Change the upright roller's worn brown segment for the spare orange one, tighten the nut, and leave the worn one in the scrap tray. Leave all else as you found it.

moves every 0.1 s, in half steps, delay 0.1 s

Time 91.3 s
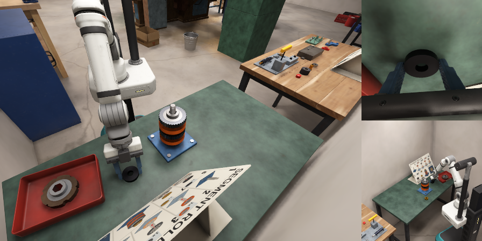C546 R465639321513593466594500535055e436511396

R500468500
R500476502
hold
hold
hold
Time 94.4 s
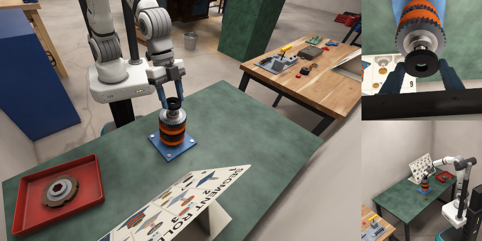C546 R499591360524593472575500566055e431490437

R500530500
R500532500
R500526502
R500518502
hold
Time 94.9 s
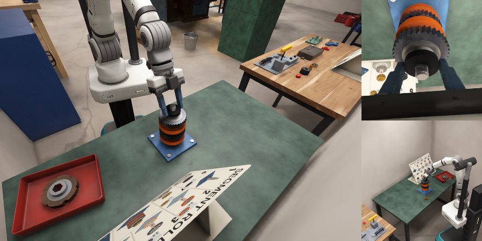C546 R499598360524593472575500566055e433491435

hold
R500504500
R500502500502500502521
hold
hold
hold
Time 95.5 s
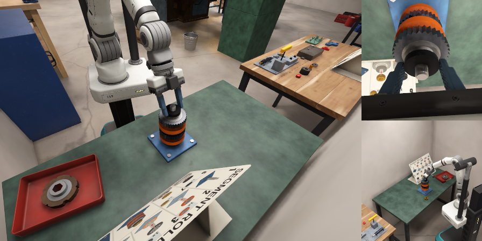C546 R499598360524593473575500566060e434491434

hold
hold
R500496500500500500488
R500486502
R499472504500498500500
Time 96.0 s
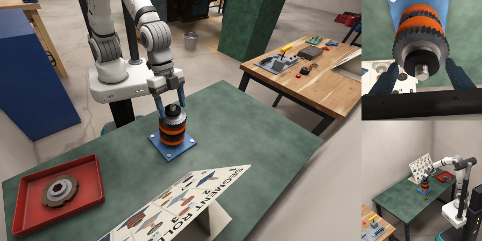C546 R500598360524593473575500566074e434491434

R501452516500494502500
R502440530503490504500
R505456554504482509500
R506488572507474513500
R510520580507468515500
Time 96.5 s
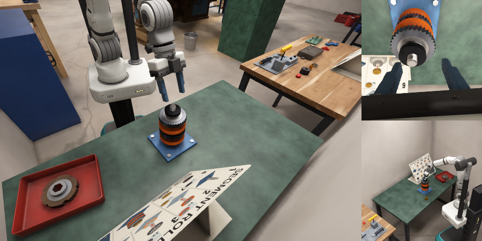C546 R500587368522595477568502574064e429489441

R507540578507466515500
R507558574509466515500
R505570568509466515500
R506578562509464515500
R506584560507464515500
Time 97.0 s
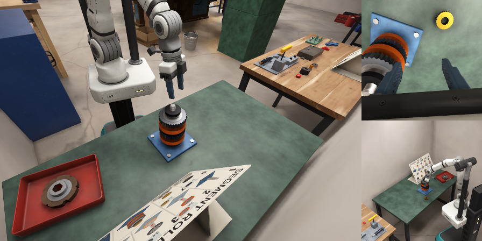C546 R502600388515598489542504591064e432489443

R503592556507464515500
R504596552509466515500
R502596542509470515500
R502590532506474511500
R500568518504482507500
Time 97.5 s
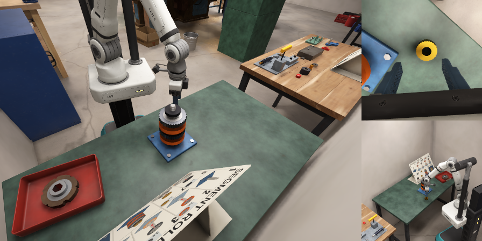C546 R502625401503600499512501599064e447495436

R500542508503490504500
R500518502
hold
hold
hold
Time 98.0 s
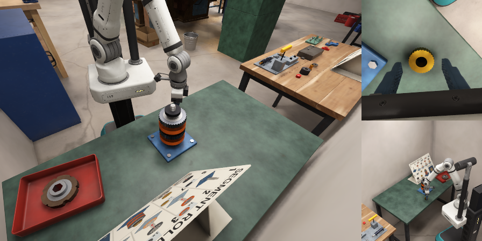C546 R502633403500600500505500600064e454499432

hold
R500506500
R500514500
R500524500
R500532500
R500528500
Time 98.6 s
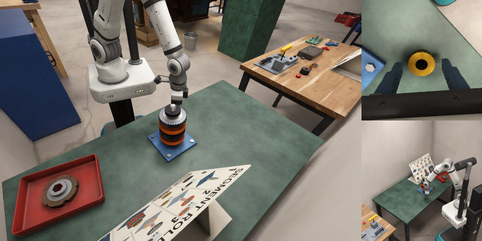C546 R502636403500600500505500600064e456500431

R500520500
hold
hold
hold
R498500500500500500460
R500500500500500500460
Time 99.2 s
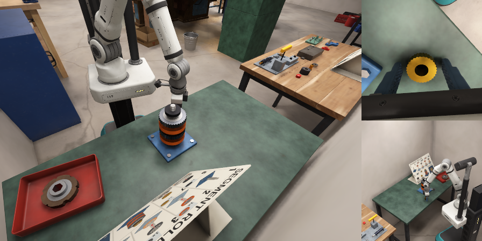C546 R502640403500600500505500600064e459502429

R500500500500500500460
R500500500500500500460
R500500500500500500460
R500500500500500500490
R500496500500500500490
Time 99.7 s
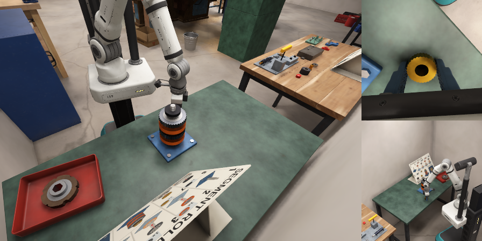C546 R502640403500600500505500600045e459502429

R500490500500500500490
R500478500
R500468500
R498466500
R498472500
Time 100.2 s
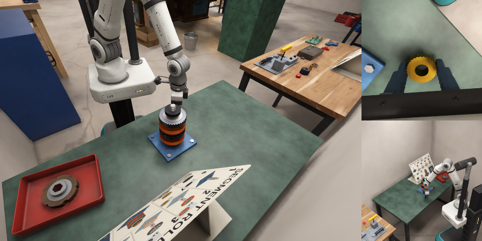C546 R502635403500600500505500600045e457500430

R500482500
hold
hold
hold
R499490496500496500500
R498478490500490500500
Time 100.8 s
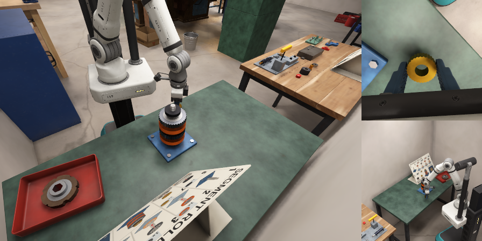C546 R502632403500600500505500600045e454499432

R498458482498482500500
R497440476498474500500
R496426470500468500500
R495420466500464502500
R497420462500464502500
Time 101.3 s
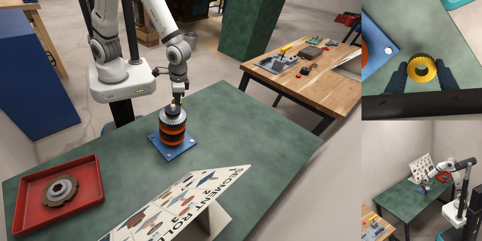C546 R502620398501600500487500599045e447495434

R497420462500464500500
R494422460500464500500
R496426460500462500500
R497432456498462500500
R497436454498464500500
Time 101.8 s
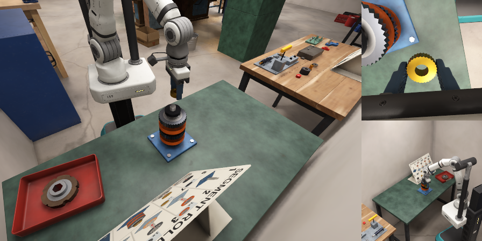C546 R501600387500600500454500589045e439492437

R494442450500464500500
R495448446500464500500
R493460436500464502500
R495472432500464502500
R495494432500466500500
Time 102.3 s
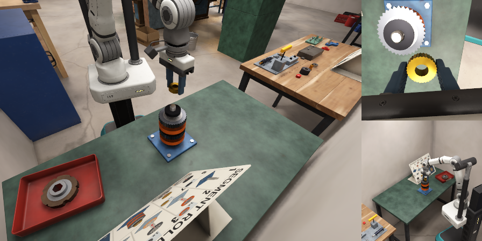C546 R500586373500600500428500569045e438492434

R496510440498470500500
R496520460498478500500
R498522482500486500500
R499514496
R500504500
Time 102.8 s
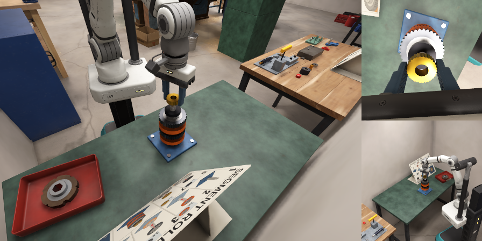C546 R499588360500600500413500550045e441496426

hold
R500498500
R500500500
R500506500
R498512500
R498516500
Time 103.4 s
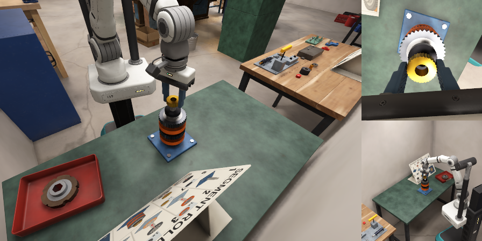C546 R499590360500600500413500550045e442496425

R498520500
R500520500
R500518500
R502508500
hold
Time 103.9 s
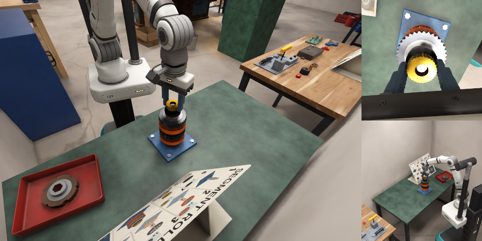C546 R499594360500600501413499550045e443497424

hold
R502508500498544498500
R502508500498590498500
R502508500500610498500
R502508500500612500500
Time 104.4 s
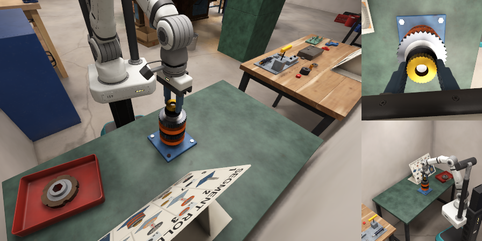C546 R499594360500600500440500580045e443497424

R502508500500612500500
R502508500500612498500
R502508500500612498500
R502508500500612500500
R502508502500612500500
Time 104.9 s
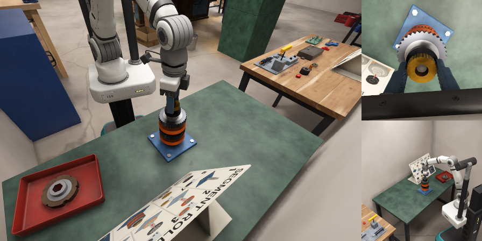C546 R499594360500600500535500594045e442497424

R502508502500612500500
R502506502500612500500
R502506502500612500500
R502506502500612498500
R504506501500612498500
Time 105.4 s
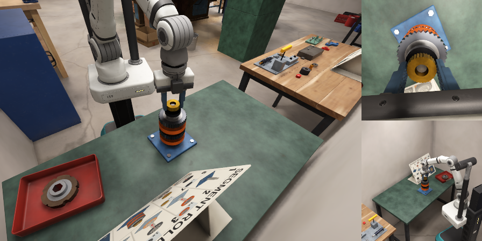C546 R499594360500600500598500521045e443497424

R504506501500612498500
R504506501500614498500
R504506501500614498500
R504506499500612498500
R504506499500612498500
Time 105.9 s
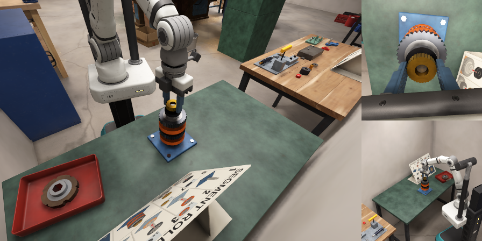C546 R499594360499600500570501428045e443497424

R504506499500612498500
R504506499498612498500
R504506499498612498500
R504506499498612498500
R504506499498606498500
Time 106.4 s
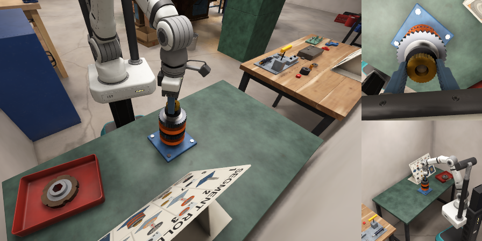C546 R499594360500600501477501403045e443497424

R504506497498568498500
hold
R504506497500506500500
hold
hold
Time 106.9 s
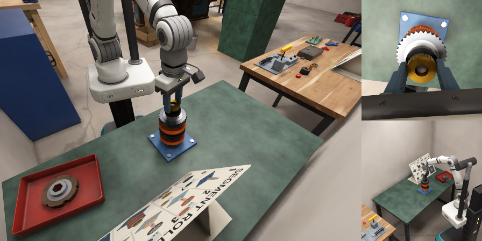C546 R499594360500600500440500420045e443497424

R504506497500500500510
R504506497500500500509
hold
hold
R498498502498492500500
R500498502500454500500
